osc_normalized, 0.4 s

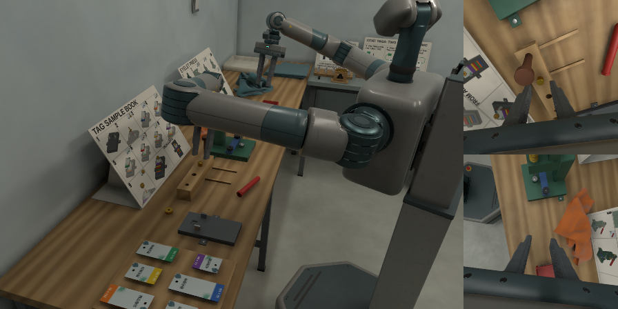R 651 -282 229, -1 26 -97, 100 3 0, 40. L 610 186 93, -2 26 -97, -99 -10 0, 40. Base. Camera -134 1020 751, 51 -70 -51, -80 -60 3

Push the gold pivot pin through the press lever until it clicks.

[0.000, 0.000, 0.000, 0.000, 0.000, 0.000, 0.38, -0.003, 0.007, -0.024, 0.000, 0.000, 0.000, 0.38, 0.000, 0.000, 0.000]
